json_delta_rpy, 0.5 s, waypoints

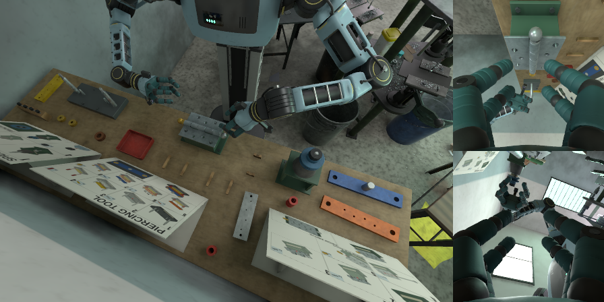R 301 -162 962, 13 99 0, -93 12 -34, 34, tips 19 -25 131, 19 26 131, -19 25 131, -19 -25 131. L 376 73 968, -9 -63 -77, 99 -13 0, 34, tips 18 25 131, 19 -25 131, -19 -25 131, -19 25 131. Base. Camera 732 183 1558, -39 -14 -91, -26 96 -4

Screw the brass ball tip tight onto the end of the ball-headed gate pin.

{"done": true}
